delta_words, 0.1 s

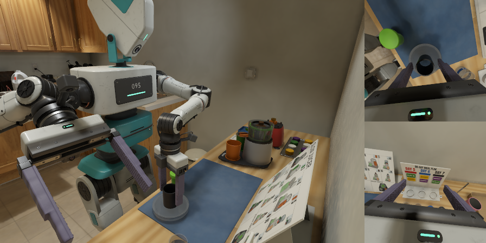R -110 228 254, 64 57 -51, -62 0 -78, 128. L -37 462 570, 0 100 0, 62 0 -78, 85. Base. Camera 531, 0 33 95, 100 -1 0

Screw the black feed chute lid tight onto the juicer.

L right 0 tipaway 0 close 37 B500500500
